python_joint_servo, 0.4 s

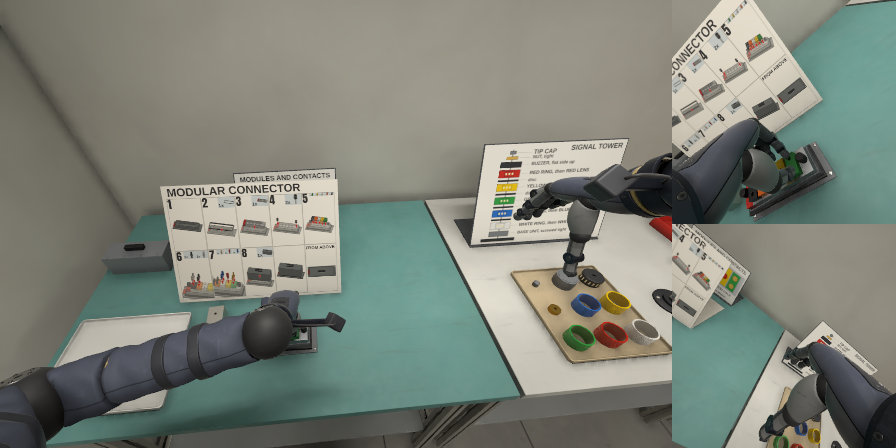R joints 19 123 -17 133 93 -42 42, 406 -365 337, 0 0 -100, 100 0 0, 96, tips 15 -12 123, 21 106 124, 4 106 125, -13 107 122, -28 104 102. L joints 44 30 -77 119 13 -90 79, 446 53 66, 3 -1 -100, -100 1 -3, 4, tips 15 -33 124, 16 -61 126, 7 -43 75, -10 -40 66, -22 -39 59. Torso joints 738. Base. Head -6 43. Camera 130 -9 655, 73 -7 -68, -10 -99 0
right.servo_j([0.336, 2.152, -0.293, 2.313, 1.619, -0.740, 0.727])
right.gripper.move(0.096)
right.move_thumb(0.015, -0.012, 0.123)
right.move_index(0.021, 0.106, 0.124)
right.move_middle(0.004, 0.106, 0.125)
right.move_ring(-0.013, 0.107, 0.122)
right.move_little(-0.028, 0.104, 0.102)
left.servo_j([0.776, 0.528, -1.351, 2.080, 0.218, -1.569, 1.376])
left.gripper.move(0.004)
left.move_thumb(0.015, -0.033, 0.124)
left.move_index(0.016, -0.061, 0.126)
left.move_middle(0.007, -0.043, 0.075)
left.move_ring(-0.010, -0.040, 0.066)
left.move_little(-0.022, -0.039, 0.059)
torso.move(0.738)
base.move(0.000, 0.000, 0.000)
head.move(-0.102, 0.748)

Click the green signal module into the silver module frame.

right.servo_j([0.338, 2.154, -0.291, 2.313, 1.623, -0.741, 0.726])
left.servo_j([0.797, 0.528, -1.363, 2.083, 0.248, -1.583, 1.379])
left.gripper.move(0.007)
left.move_thumb(0.015, -0.031, 0.125)
left.move_index(0.015, -0.062, 0.126)
left.move_little(-0.022, -0.039, 0.060)
base.move(0.000, 0.000, -0.001)
